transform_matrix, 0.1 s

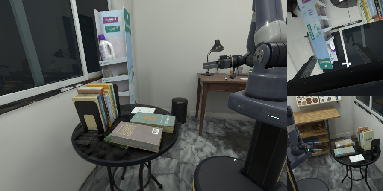R 105 -296 303, 64 -75 -16, 75 66 -5, 110. Base. Camera 794 277 390, -40 -86 -31, -90 43 -4
matrix: -0.139 0.753 0.643 0.105 0.088 0.656 -0.750 -0.296 -0.986 -0.048 -0.157 0.303; gripper: 0.110
base: 0.000 0.000 0.000

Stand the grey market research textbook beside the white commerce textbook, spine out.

matrix: -0.139 0.753 0.643 0.105 0.088 0.656 -0.750 -0.296 -0.986 -0.048 -0.158 0.303
base: 0.046 0.028 -0.055
